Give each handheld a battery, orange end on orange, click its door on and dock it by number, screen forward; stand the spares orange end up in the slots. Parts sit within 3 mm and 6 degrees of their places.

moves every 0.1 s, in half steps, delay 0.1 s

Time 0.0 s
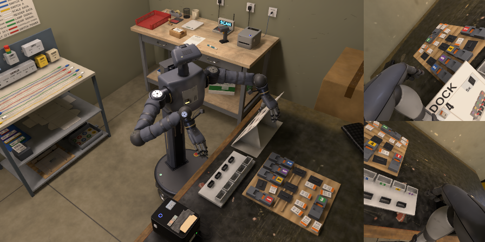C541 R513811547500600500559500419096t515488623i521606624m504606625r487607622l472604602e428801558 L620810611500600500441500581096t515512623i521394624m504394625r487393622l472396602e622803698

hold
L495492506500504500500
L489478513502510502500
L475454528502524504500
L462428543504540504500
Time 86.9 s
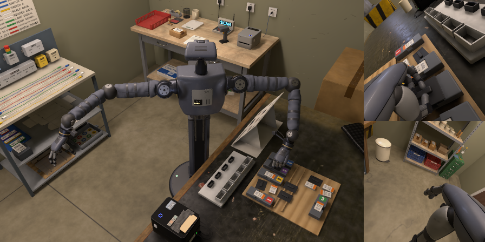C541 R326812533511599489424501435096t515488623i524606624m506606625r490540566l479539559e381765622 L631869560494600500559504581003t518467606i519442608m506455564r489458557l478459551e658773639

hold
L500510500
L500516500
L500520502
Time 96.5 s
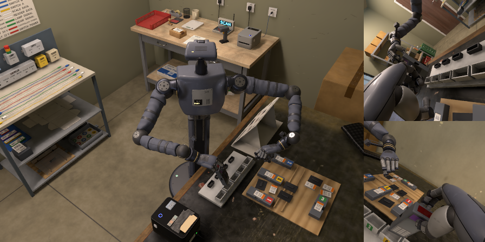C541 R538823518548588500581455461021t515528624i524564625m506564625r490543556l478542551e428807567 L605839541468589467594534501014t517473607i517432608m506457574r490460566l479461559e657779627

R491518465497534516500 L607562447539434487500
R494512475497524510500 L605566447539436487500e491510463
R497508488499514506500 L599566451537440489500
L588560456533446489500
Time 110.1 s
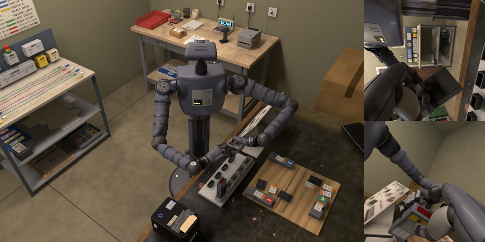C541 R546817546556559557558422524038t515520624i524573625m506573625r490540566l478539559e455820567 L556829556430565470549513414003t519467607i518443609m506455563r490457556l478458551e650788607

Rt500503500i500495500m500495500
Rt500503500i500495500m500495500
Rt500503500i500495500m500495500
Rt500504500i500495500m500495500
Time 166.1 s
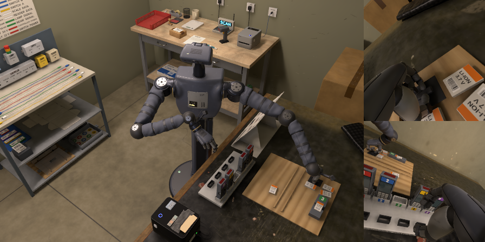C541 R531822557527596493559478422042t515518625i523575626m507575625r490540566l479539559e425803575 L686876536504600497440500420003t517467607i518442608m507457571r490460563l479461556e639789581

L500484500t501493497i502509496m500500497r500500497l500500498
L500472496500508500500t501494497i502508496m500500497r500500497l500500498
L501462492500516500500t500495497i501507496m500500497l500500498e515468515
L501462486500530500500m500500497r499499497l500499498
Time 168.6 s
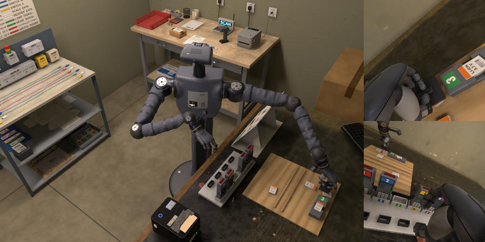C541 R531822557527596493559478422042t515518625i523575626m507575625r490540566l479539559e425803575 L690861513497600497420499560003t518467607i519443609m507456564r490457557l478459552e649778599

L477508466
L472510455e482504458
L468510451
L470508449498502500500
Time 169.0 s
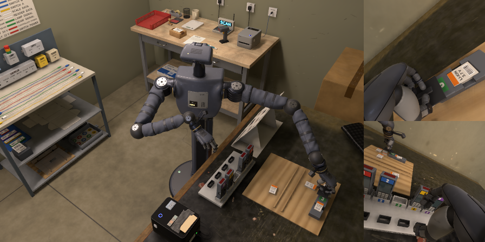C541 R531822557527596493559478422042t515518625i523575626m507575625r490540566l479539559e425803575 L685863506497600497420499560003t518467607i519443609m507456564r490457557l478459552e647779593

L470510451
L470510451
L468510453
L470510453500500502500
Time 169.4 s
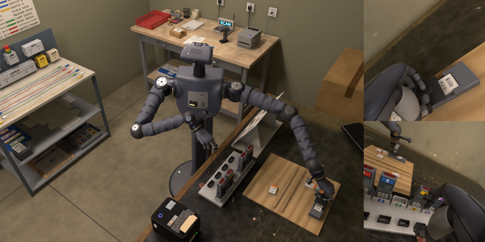C541 R531822557527596493559478422042t515518625i523575626m507575625r490540566l479539559e425803575 L679866495497600496421500561003t518467607i519443609m507456564r490457557l478459552e642782583

L477512462
L484514474
L493514489
L498510498
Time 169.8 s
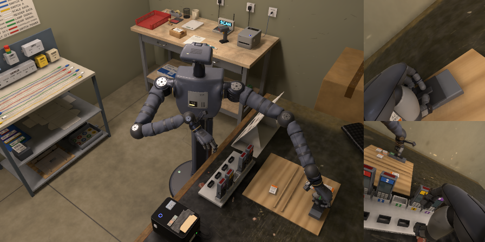C541 R531822556527596493559478422042t515518625i523575626m507575625r490540566l479539559e425803575 L674868488496600496421499561003t518467607i519443609m507456564r490457557l478459552e636786575

L500506500
hold
L500506500
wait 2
L500512500
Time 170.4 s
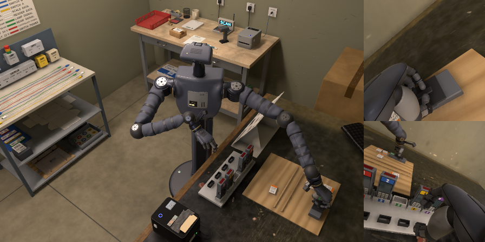C541 R531822557527596493559478422042t515518625i523575626m507575625r490540566l479539559e425803575 L674869488496600496421499561003t518467607i519442608m507456564r490457557l478459552e635787575

L500518500
L500522500
L500526500
hold
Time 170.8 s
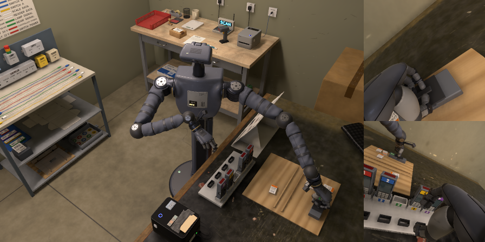C541 R531822557527596493559478423042t515518625i523575626m507575625r490540566l479539559e425803575 L674870488496600495421500561003t518467606i519442607m507456564r490457557l478459552e634788574

hold
hold
R499498490504494504500t500499500i500502500m500502500 Lt500492497i501509497m500500501r500500501l500500501
R493494483509488509500 Lt501487493i502514493
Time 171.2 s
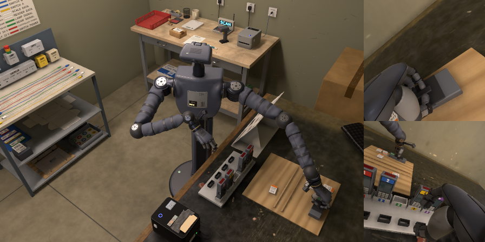C541 R530822557527596493560478423042t515518625i523575626m507575625r490540566l479539559e425803576 L674870488496600495421500561003t518467606i519442607m507456564r490457557l478459552e634788574

R484490474515476511500 L502512500t502483491i503517491m500500499r500500499
R479486470521462510500 L500500500l501500499
R471484465526450502500 L498478500502502500500
R465484465527442492500e481494508 L494452501502504500500i503517489
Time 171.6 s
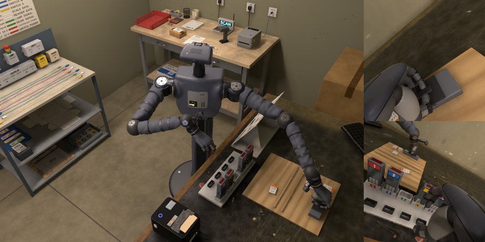C541 R526820553519598510576492436045t515517625i523577626m507577625r490540566l479539559e421795575 L674870488496600496421499561003t518467607i519443608m507456564r490458557l478459552e634788574

R462486471520440476500 L481424508504514500500e532452529
R464490477516442459500 L464412517508524503500
R468494479511448449500 L448408523514536503500
R472498481505454442500 L433410526518546506500
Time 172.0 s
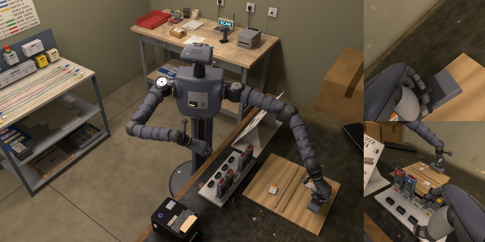C541 R519817547529590533594480471045t515517625i523577626m507577625r490540566l479539559e419799577 L669855490495600501429496570003t518467607i518443609m507456564r490458557l479459552e640779581

R474504482500462436500 L425414527520552506500
R473506484494470431500 L421414531520556506500
R473508488490478429500 L417414533521558508500
R475508490488484429500 L417414533521558508500
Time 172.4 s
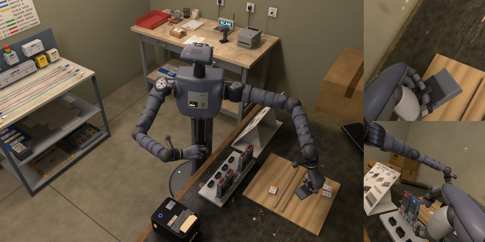C541 R515817543558569543578438495045t515517625i523577626m507577625r490540566l479539559e424816583 L654837497495599517460483590003t518467607i518443609m507456564r490458557l479459552e646773590

R479508490490488435500 L417422531518558506500
R485508491491492445500 L419434531513558507500
R490506495493494461500e534518501 L421450531509560507500
R496504498496496478500 L421460533505560507500
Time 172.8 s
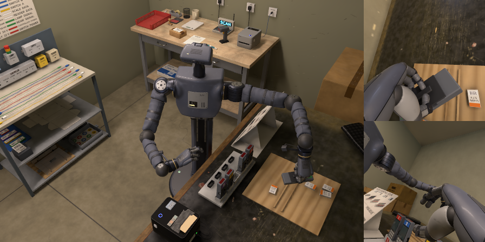C541 R511817541580541544543410505045t515517625i523577626m507577625r490540566l479539559e434828587 L637822504501596529501471596003t518467607i518443609m507456564r490458557l479459552e647771592

R498502500497498490500 L421464533501560508500
L421468533501562508500
L423470535501562508500e498492500
L423472533501562508500e497490494
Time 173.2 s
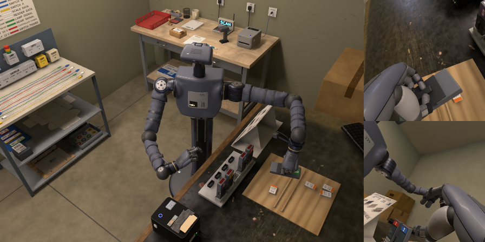C541 R511817541582535544536407507045t515517625i523577626m507577625r490540566l479539559e437829587 L621815511510596527544471585003t518467607i518443609m507456564r490458557l479459552e647770593

L423472533499560510500e497492494
L423474533497560510500
L425480533493560509500
L427484534491560509500
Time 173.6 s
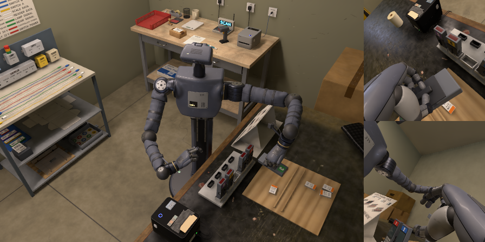C541 R511817541582536544537407507045t515517625i523577626m507577625r490540566l479539559e437828587 L605810517515597520578476558003t518467607i518443609m507456564r490458557l479459552e647769592

L429490536487558511500
L431492534485558513500
L433494534485556515500
L433494534485556515500
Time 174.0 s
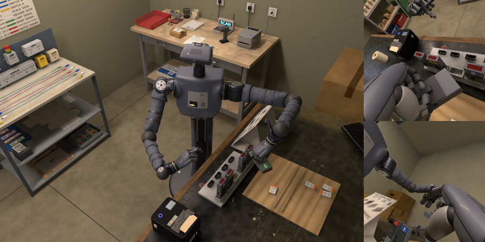C541 R511817541582536544537407507045t515517625i523577626m507577625r490540566l479539559e437828587 L590808524513599504597487522003t518467607i518443609m507456564r490458557l479459552e646769592

L433494534485556513500
L433494532485558513500
L435498532483556515500e491496485
L437508532481556514500e493494487
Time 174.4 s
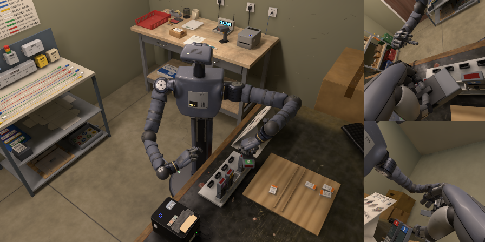C541 R511817541582536544537407507045t515517625i523577626m507577625r490540566l479539559e437828587 L575808530501599489598496481003t518467607i518443609m507456564r490458557l479459552e645770589

L437518532478554516500
L437526532478552518500
L439534533476552518500
L441540531476552520500
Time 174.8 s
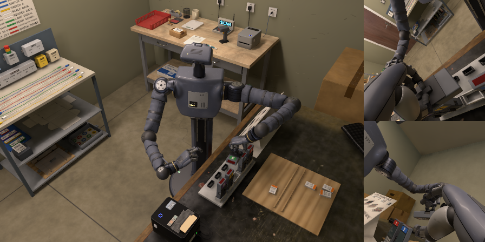C541 R511817541582536544537407507045t515517625i523577626m507577625r490540566l479539559e437829587 L561812536483596476583501444003t518467607i518443609m507456564r490458557l479459552e644770586

L441542531476552520500
L441540529474552520500
L441540529474552520500t500483490i504517487m500499499r499499499l500499499
L441542527476550520500
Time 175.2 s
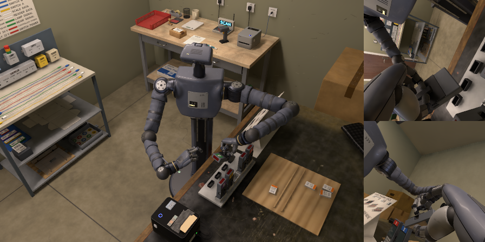C541 R511817541582536544537407507045t515517625i523577626m507577625r490540566l479539559e437829587 L547821542459586470556498417003t518467607i518443609m507456564r490458557l479459551e641774581

L446538525478546518500
L454532522480540516500e478514472
L469522515485528511500
L481512510491518505500
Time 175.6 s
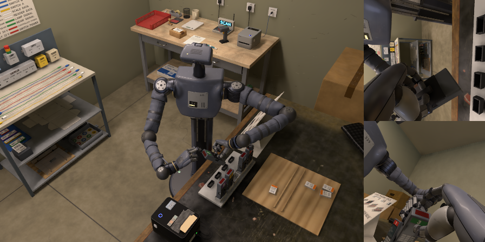C541 R511817541582536544537407507045t515517625i523577626m507577625r490540566l479539559e437829587 L536829547440576474528489405004t518467607i518443609m507455563r490457556l478458551e636778575

L491504505496508504500
hold
hold
hold
